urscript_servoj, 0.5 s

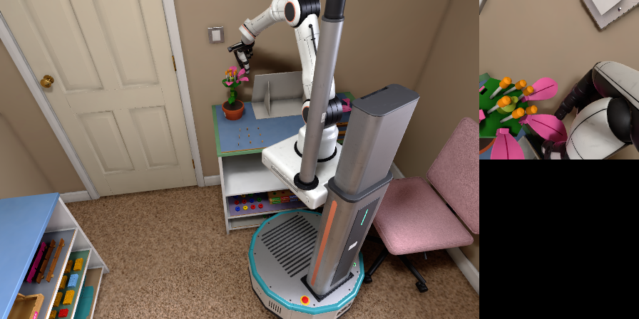R joints 5 23 97 -35 27 14, 746 -97 1046, 0 -21 -98, 99 -13 2, 21, tips 21 37 177, 22 97 178, 9 62 95, -14 59 84, -31 58 76. Torso joints 576. Base. Camera -574 730 1766, 64 -37 -67, -53 -85 -4
servoj([0.0869, 0.4100, 1.6858, -0.6154, 0.4791, 0.2420])
rq_move(216)
set_thumb([0.021, 0.037, 0.177])
set_index([0.022, 0.097, 0.178])
set_middle([0.009, 0.062, 0.095])
set_ring([-0.014, 0.059, 0.084])
set_little([-0.031, 0.058, 0.076])
set_torso([0.576])
set_base([0.000, 0.000, 0.0000])

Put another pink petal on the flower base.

servoj([0.0830, 0.4155, 1.6927, -0.6323, 0.4671, 0.2688])
rq_move(243)
set_thumb([0.022, 0.043, 0.176])
set_index([0.022, 0.091, 0.177])
set_middle([0.009, 0.062, 0.096])
set_ring([-0.015, 0.059, 0.085])
set_little([-0.030, 0.058, 0.076])
set_base([0.000, 0.000, 0.0001])
